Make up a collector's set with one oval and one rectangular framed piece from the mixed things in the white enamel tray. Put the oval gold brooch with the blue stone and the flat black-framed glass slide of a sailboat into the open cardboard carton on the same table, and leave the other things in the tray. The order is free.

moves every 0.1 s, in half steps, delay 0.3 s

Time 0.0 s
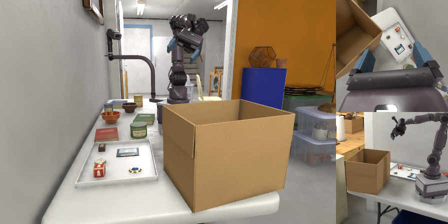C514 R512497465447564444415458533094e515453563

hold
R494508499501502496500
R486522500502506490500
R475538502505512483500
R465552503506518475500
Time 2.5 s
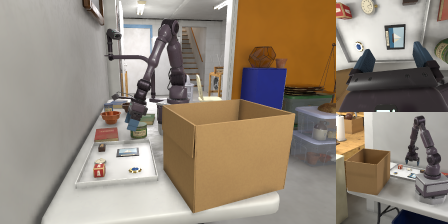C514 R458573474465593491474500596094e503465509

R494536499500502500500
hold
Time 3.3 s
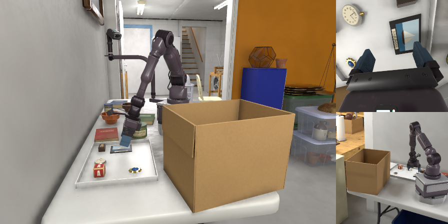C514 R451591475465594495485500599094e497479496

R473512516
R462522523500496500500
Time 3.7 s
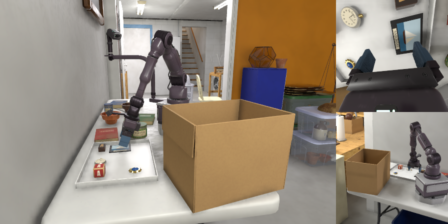C514 R449592476465594495484500599094e496479496

R482534511
R491528507500498502500
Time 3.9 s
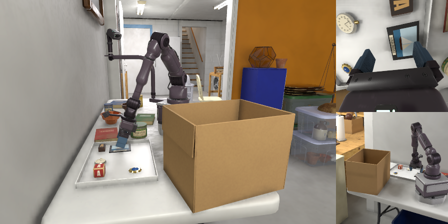C514 R444595479465594494483500599094e492481496

R496520501
R501510496500500500500
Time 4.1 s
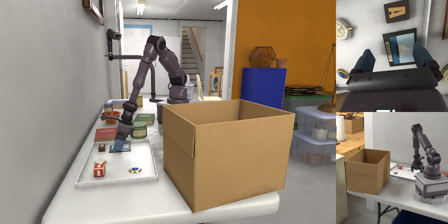C514 R442599481466594493482500598094e488484495

R501502494
R504502486
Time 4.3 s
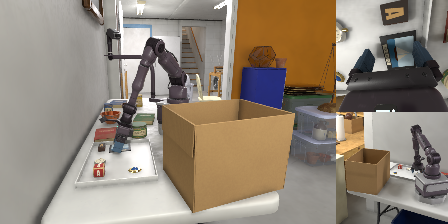C514 R441602482465593493481500598094e487487493

R505502481
R506502477
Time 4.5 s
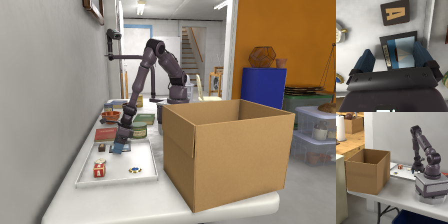C514 R441602481465594494482500598094e487488493

R505502479
R504502486
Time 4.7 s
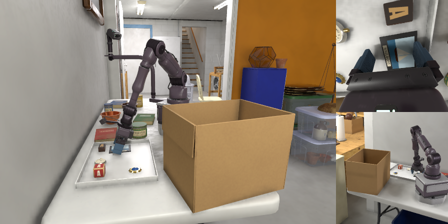C514 R441602479465594494482500598094e487488492

hold
hold
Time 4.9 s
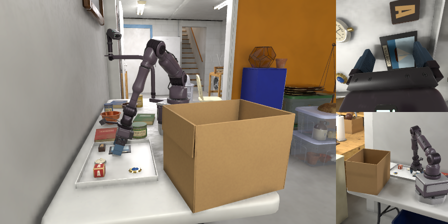C514 R441602477465594494482500598094e488489492

hold
R500494502
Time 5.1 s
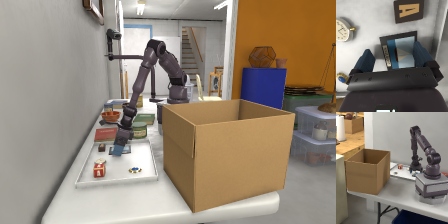C514 R442602476465594494482500598094e488489492

R499488506
R498488514
R495494521
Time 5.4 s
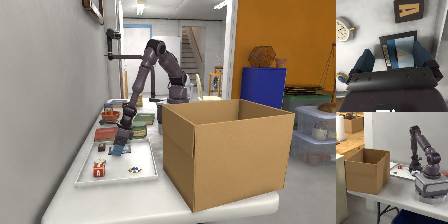C514 R442602476465594494482500598094e488489492

R495504517
R497510510
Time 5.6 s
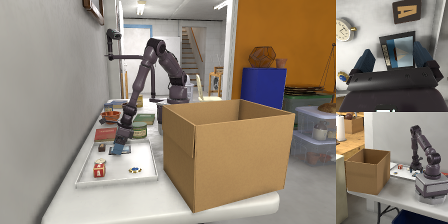C514 R442601477465594493482500598094e488488493

R499514506
R500514502
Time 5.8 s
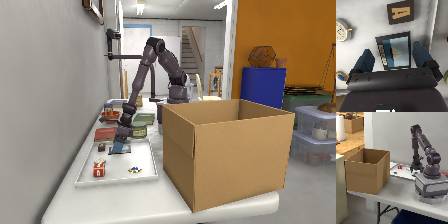C514 R441601479465594493482500598094e487487494

hold
hold
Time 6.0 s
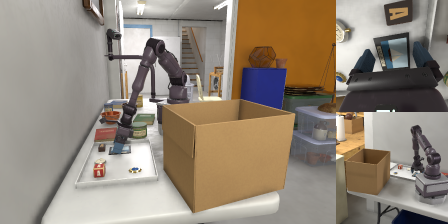C514 R441602480465594493481500598094e487488493

hold
R500500500500500500482
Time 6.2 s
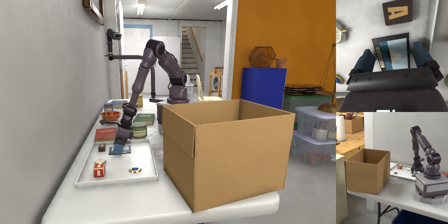C514 R441603480465594493482500598094e487489492

hold
hold
hold
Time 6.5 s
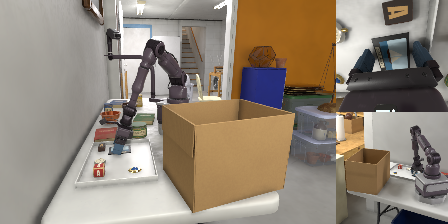C514 R441603480465594493482500598094e487489492

hold
R500500500500500500494
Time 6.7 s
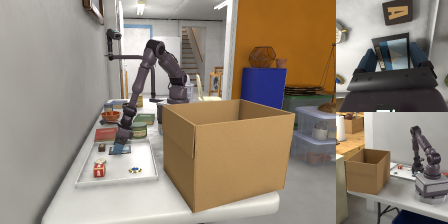C514 R441603480465594493482500598081e487489492

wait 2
R500476500
R500450500
R500442500
R500448500
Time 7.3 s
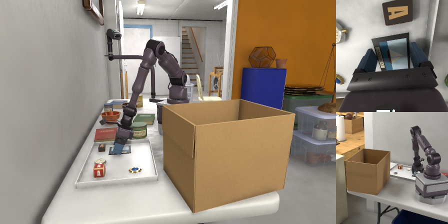C514 R441603480465594493482500598081e487489492

R500470500
hold
